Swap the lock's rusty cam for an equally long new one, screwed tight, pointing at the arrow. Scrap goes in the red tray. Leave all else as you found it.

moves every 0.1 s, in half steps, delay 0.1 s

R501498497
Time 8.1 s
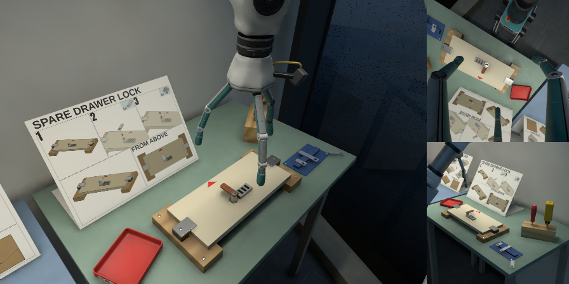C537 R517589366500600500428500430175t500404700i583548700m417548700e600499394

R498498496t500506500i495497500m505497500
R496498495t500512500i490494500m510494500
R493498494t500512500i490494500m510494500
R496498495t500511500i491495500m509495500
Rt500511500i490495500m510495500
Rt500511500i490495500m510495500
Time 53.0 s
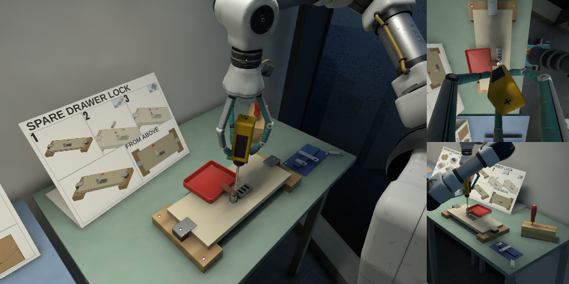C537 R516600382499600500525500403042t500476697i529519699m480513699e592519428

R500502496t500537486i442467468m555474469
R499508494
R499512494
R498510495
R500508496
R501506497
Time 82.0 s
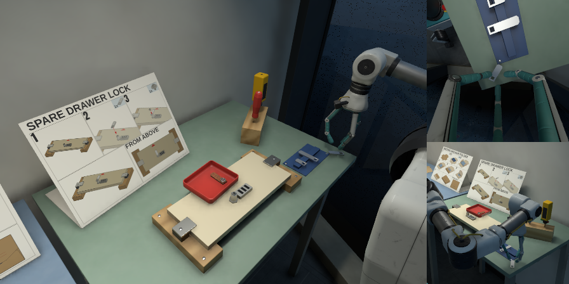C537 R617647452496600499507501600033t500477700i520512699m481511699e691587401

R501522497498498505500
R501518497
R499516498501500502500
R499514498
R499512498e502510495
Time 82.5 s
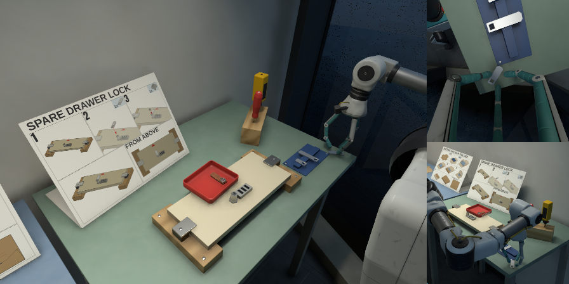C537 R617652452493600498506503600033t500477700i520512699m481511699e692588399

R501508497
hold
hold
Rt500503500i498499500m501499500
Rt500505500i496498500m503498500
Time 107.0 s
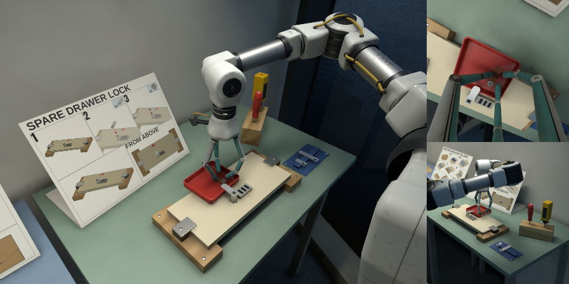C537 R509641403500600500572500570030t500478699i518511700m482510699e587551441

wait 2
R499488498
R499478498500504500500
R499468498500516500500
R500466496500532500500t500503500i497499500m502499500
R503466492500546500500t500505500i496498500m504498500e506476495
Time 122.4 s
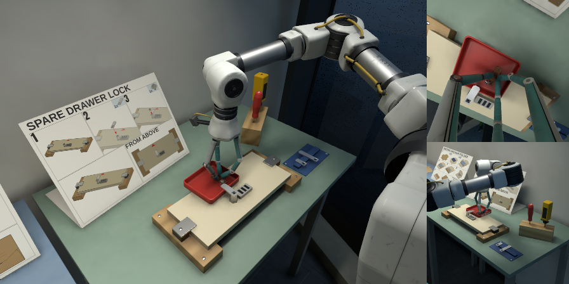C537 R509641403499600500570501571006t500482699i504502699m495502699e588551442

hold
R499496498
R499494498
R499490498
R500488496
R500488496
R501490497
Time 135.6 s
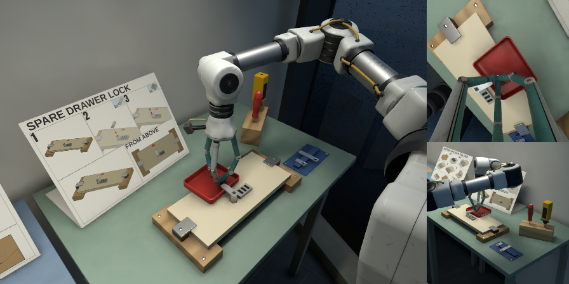C537 R506638394501599488531511594000t500494699i505503699m494504699e584554442

R484494509453480503500
R485498507454480505500
R486502502455480507500
R488506499456478509500
R489508496455478511500
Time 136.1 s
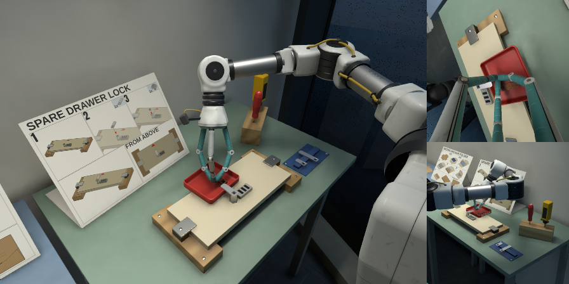C537 R503637394503589455515544588000t500494699i505503699m494504699e589568445

R491510495457480512500m508494496
R491510495462484513500
R492508492470488511500
R495510494475490509500
R497508493485494505500e498522496
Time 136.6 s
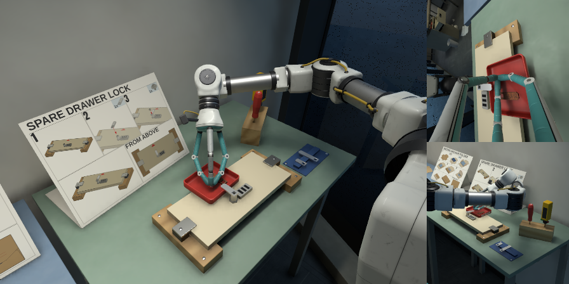C537 R501638392504572431500569572000t500494699i505503699m494503699e588582445

R498510496491496504500
R498508496
R501508497
R501504497
R501502497
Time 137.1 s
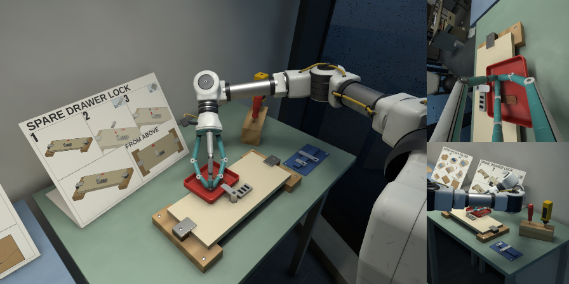C537 R501640391504568427496573568000t500494699i505503699m494503699e588585444

hold
hold
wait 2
R500500496t500504499i494496498m506496498
Rt500501499i498499499m502499499
Rt500499500i501500500m499500500
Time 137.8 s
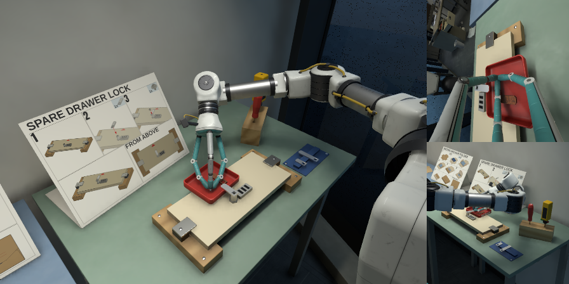C537 R501640391504568427496573568000t500494699i505503699m494503699e588586444

R499498498t500499500i501501500m499501500
Rt500498500i502501500m498501500
Rt500498500i502501500m498501500
Rt500497500i503502500m497502500
Rt500497500i503502500
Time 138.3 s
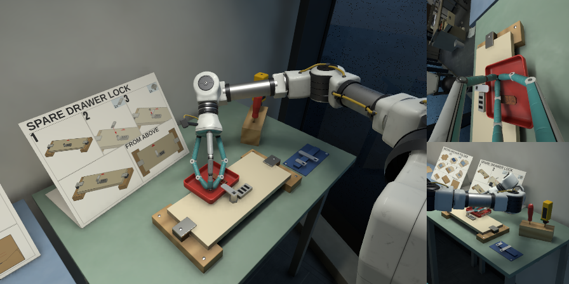C537 R501640391504568427496573568006t500491699i507504700m491505700e588586444

Rm499501500
Ri502501500
Rt500499500
R501494502
R500492504
R500488509
R501486508501502497500t500497500i503501500m497502500
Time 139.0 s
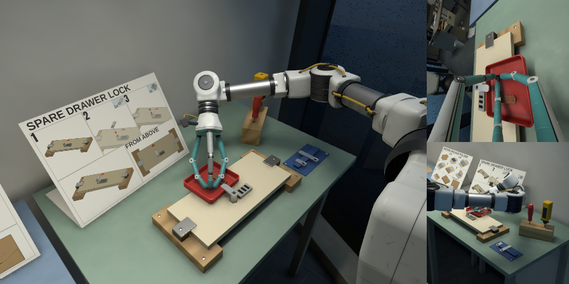C537 R501640392504568427496573568012t500488699i511506700m489506700e588585444

R502484505508506494500t500491500i507504500m492505500
R504482505517510490500t500491500i508505500m492505500
R507476501533518485500
R511472500543526479500
R515466500551536477500i501500500
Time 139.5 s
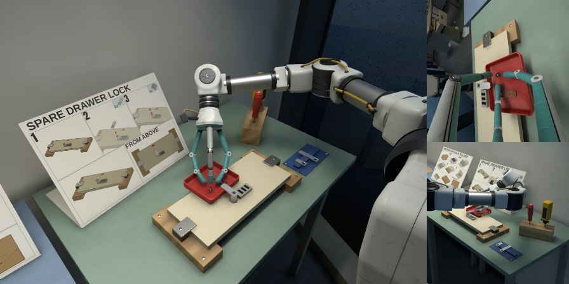C537 R502637394503575434504566575030t500478699i519511700m481511700e589580445

R515466500554540478500
R516472502553542481500e504408494
R517480503550544484500
R518490507549548487500
R517496510546550490500
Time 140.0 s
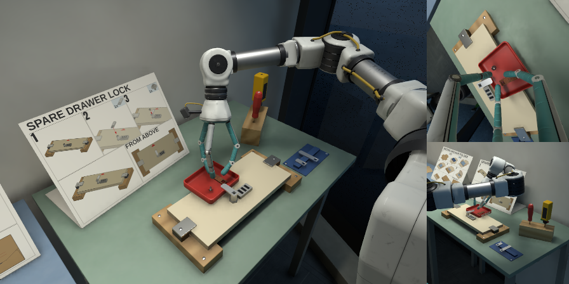C537 R505633397501594467537530588032t500478699i519511700m481511700e590561444

R516500511541546493500
R513500510535540495500
R510500507525530498500
R508500503517522499500
R504500500511512500500
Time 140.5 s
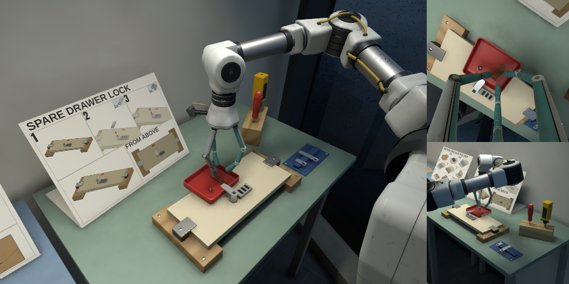C537 R508633402500600496565503576032t500478699i519511700m481511700e588549441

R502498499
hold
hold
hold
R500510496
R500522496
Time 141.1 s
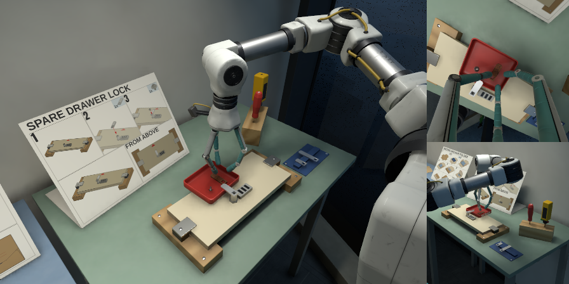C537 R509633403500600500569500572032t500478699i519511700m481511700e588547441

R500528496
R501522497
R501518497
R501514497e501506502
R501514497e501506502
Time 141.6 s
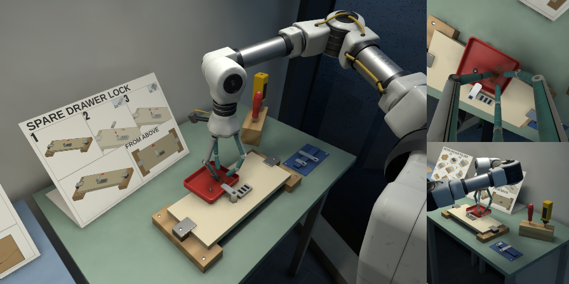C537 R509638402500600500569500572032t500478699i519511700m481511700e587550441

R500512496e501506502
Re501506502
R499502498
hold
Rt500502500i497499500m503498500
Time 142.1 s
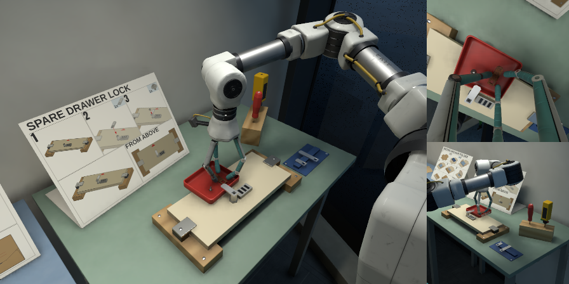C537 R509641402500600500569500572032t500478699i519511700m481511700e586550441

Rt500504500i495497500m505497500
Rt500504500
Rt500504500i495497500m505497500
Rt500504500i495497500m505497500
Rt500504500m505497500
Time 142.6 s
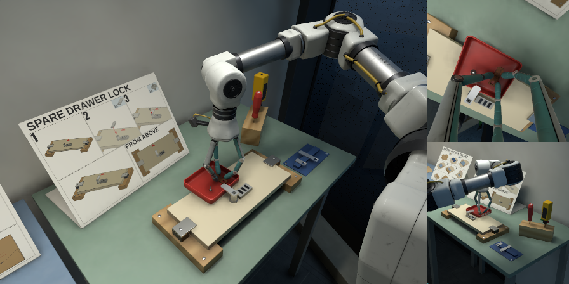C537 R509641402500600500569500572020t500483699i514508700m487508700e586550441

Rt500499500i495497500m505497500
Ri495497500m505497500
Ri495497499m501499499
Ri495497499
Ri495497500
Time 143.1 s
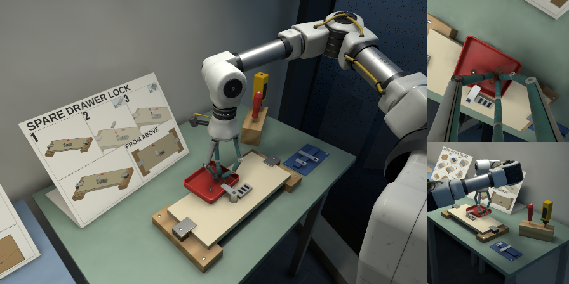C537 R509641402500600500569500572011t500482699i507505700m492505700e587550441

hold
Rt500501500i499498499m501499500
Rt500506499i494495497m507496498
Rt500508498i492494496m509494497
Ri492494496
hold
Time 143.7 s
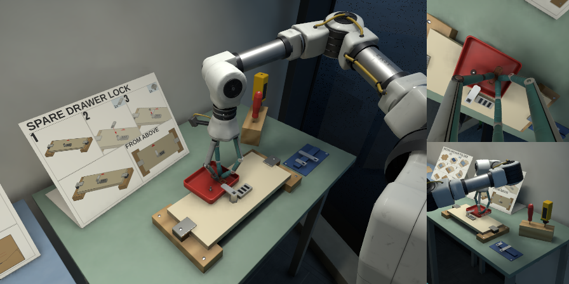C537 R509641402500600500569500572007t500484699i503504699m494504699e587550441

hold
R501494497
R501488497
R498484496500496500500
R496484495500488500500
R491488495500474500500
R487492495500460500500
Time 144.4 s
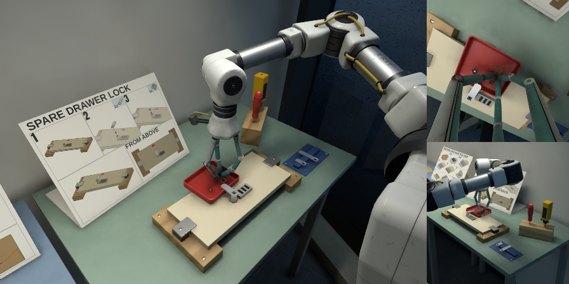C537 R509639402500600500567500574006t500484699i503504699m494504699e587549441

R483496492500446500500
R481498491500434500500e484510498
R478500490500428500500e481510497
R478498490500426500500e481510497
R478498490501426502500e484512498
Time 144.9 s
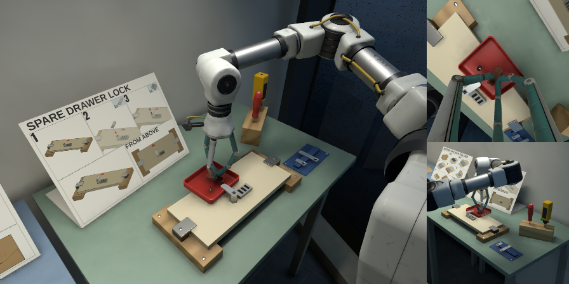C537 R505638401500600500532500595006t500484699i503504699m494504699e583551440

R477498493501424502500e481514497
R478498490501424502500e481516497
R478498490500426500500e481516497
R481500491500434500500e483510497
R484500494500444500500
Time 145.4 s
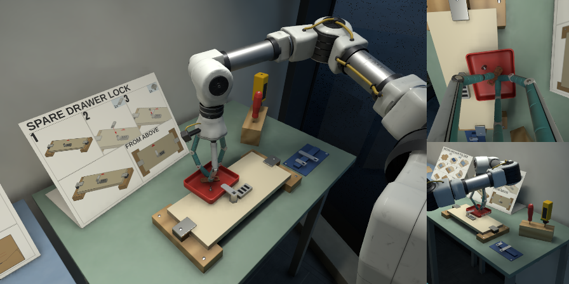C537 R500638400500600500475500597006t500484699i503504699m494504699e579553439

R489500494500458500500
R491502495500470500500
R494506496500482500500
R497506497501490502500
R498504496
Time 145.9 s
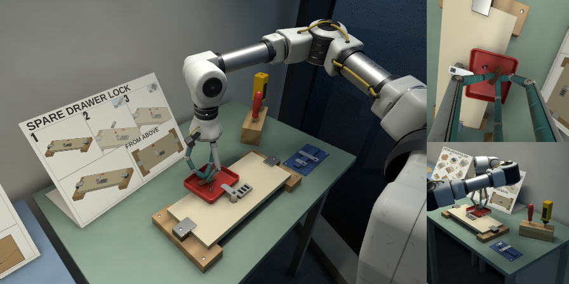C537 R497639399500600500446500584006t500484699i503504699m494504699e576555439

hold
hold
hold
R501500497
hold
R501502497
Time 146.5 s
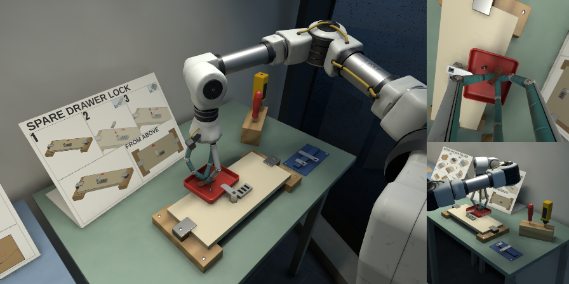C537 R497640399499600500444500583006t500484699i503504699m494504699e576555439

R501502497
Rt500504499i498497498m502498499
Rt500499500i507502500m494503500
Rt500496501i514506501m489506501
Rt500495501i514506501m489506501
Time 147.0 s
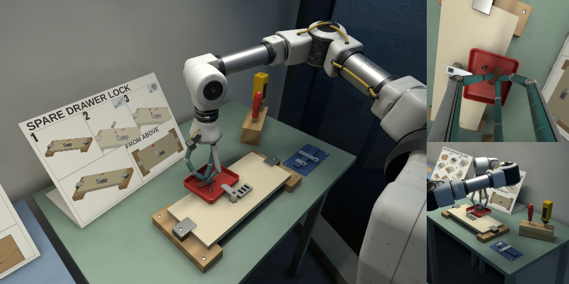C537 R497641399499600500444500583010t500484699i506505699m491505698e576555439

Rt500495501
Rt500495501i503501500
Rt500497500
R499496498t500501500i498499500m501499500
R498488496i499500500
R498476496t500503500i498499500m502499500
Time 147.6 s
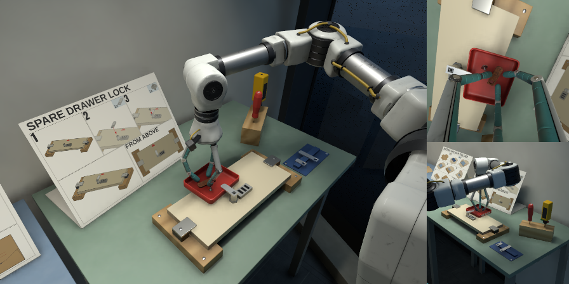C537 R497641399499600500444500583029t500478700i518510700m482510700e576555439

R501470493500504500500t500504499i495497499m505497499
R504470489499512498500t500502500i499499500m501500500
R508480479501532497500
R512488468502550499500i502501500
R515494460502564499500m499500500
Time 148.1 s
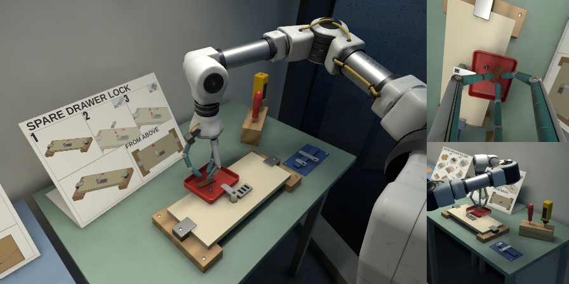C537 R498636398500600500451500587022t500482700i515508699m485509699e576553439

R516496458500568500500e500482496
R514500463500558500500
R511500471500542500500
R506498484500524500500
R503498492
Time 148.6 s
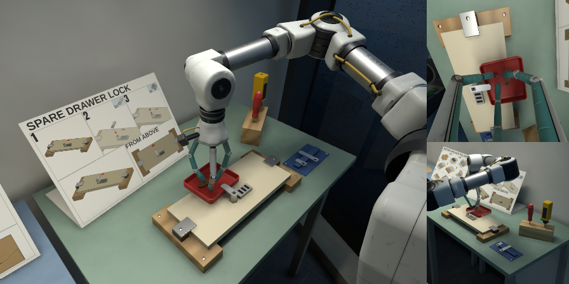C537 R501636390500600500493500600023t500482700i516509699m484509699e575549437

hold
hold
hold
R499508498
R499516498500502500500
R499520498
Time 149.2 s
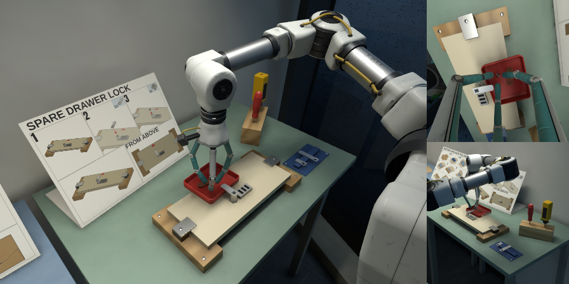C537 R501636389500600500498500600023t500482700i516509699m484509699e575549437

R499514498
R501510497
R501508497
R501510497
R499508498
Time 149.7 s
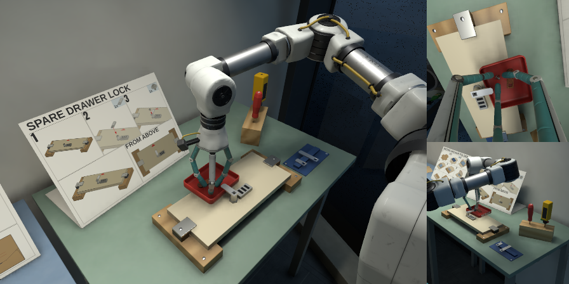C537 R501640389500600500499500600023t500482700i516509699m484509699e574551437

R501506497
hold
hold
Rt500504500i498499500m502499500
R498498496t500506500i496498500m504498500
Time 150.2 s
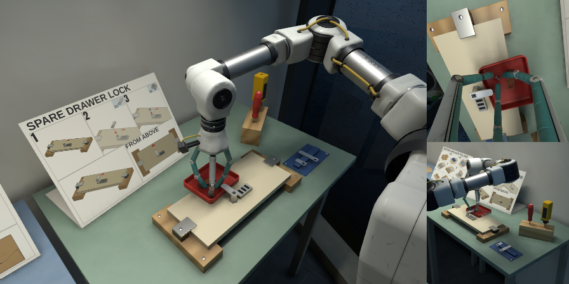C537 R502641389500600500499500600023t500482700i516509699m484509699e574552438

Rt500506500
Rt500506500i496498500m504498500
Rt500506500i496498500m504498500
Rt500506500i496498500m504498500
Rt500502499i498499499m502499499
Rt500506497i493495497m507495497
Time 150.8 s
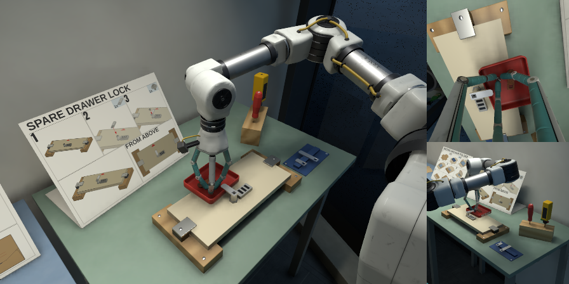C537 R501641389500600500499500600010t500491701i511507700m489507700e574552437

Rt500507496i491494496m509494496
Rt500508497
hold
hold
R501494497
R501490497
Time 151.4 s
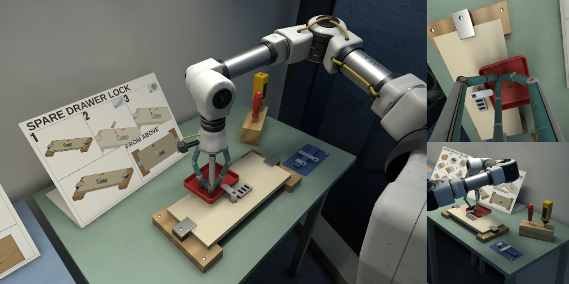C537 R501641389500600500499500600005t500492699i507506698m493506698e574552437

R499486498
R499484498500502500500
R500484500497506503500
R502486504494510507500
R504488509488518512500
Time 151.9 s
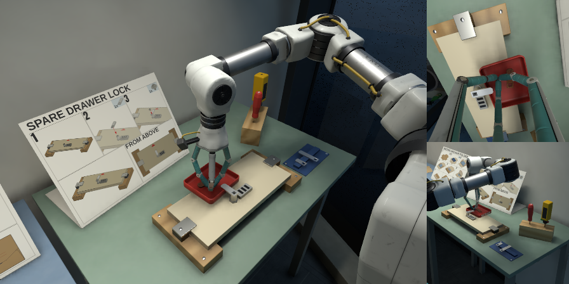C537 R501639389499600500500500600005t500492699i507506698m493506698e575551438

R506490513484524518500
R507492516478530521500
R508492518475532522500
R506494519473534523500
R504496520472534521500e595538521
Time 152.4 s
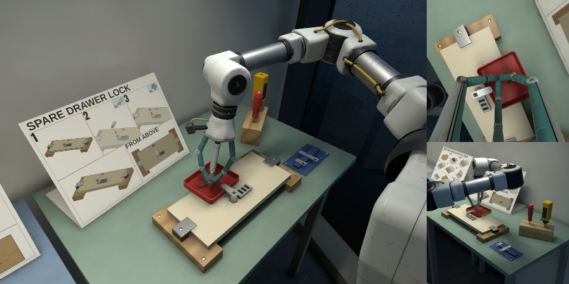C537 R501637392485598488517515597004t500492699i507506698m493506698e589556443

R506496519470532520500
R504494520469532518500
R506494519467532519500
R506496519466532517500
R505498517467528515500
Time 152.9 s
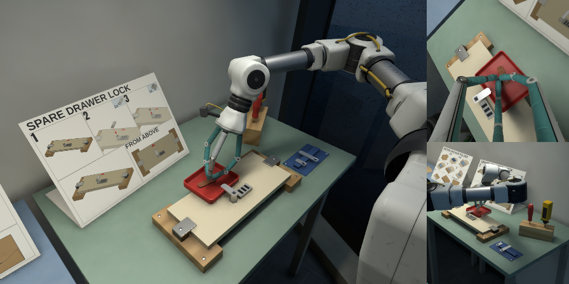C537 R501635396466590472536540584004t500492699i507506698m493506698e609565447

R505500515469526514500
R503500512473522512500
R503504507474518510500
R502508504474518510500
R501512502470518511500
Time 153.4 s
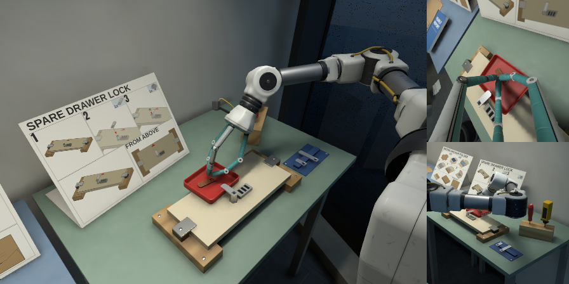C537 R502635399451577460546562564004t500492699i507506698m493506698e624574446

R503514501470518511500
R504514500472516510500
R503510501477514508500
R502506499485510505500
hold
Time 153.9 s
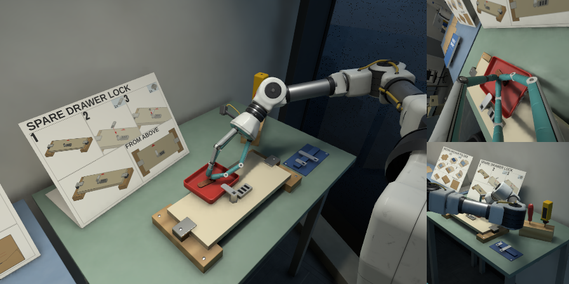C537 R501637399440564451548577543004t500492699i507506698m493506698e633583444

R500500496496502502500
hold
hold
R499498498
hold
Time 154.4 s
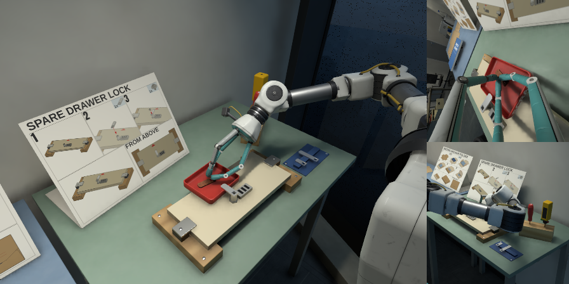C537 R501637399438561450548579538004t500492699i507506698m493506698e634584443

R498500496
R500504496
R499506494
R500506496
R500504496
R498504496
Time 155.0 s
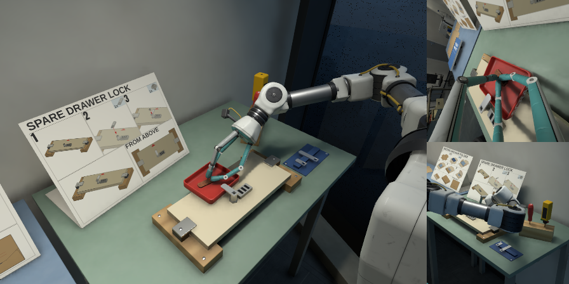C537 R501639399438561450548579538004t500492699i507506698m493506698e634585443

R498504496
hold
R501500497
hold
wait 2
Rt500505498i496496498m504496498
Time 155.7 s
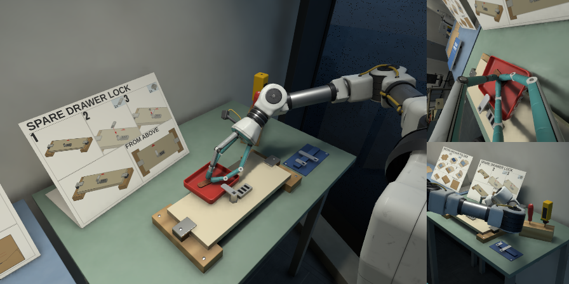C537 R501640399438561450548579538004t500492699i507506698m493506698e634585443

Rt500502500i499499500m501499500
Rt500499500i501500500m499500500
Rt500499500i501501500m499501500
Rt500498500i502501500m498501500
Rt500498500i503501500m497501500
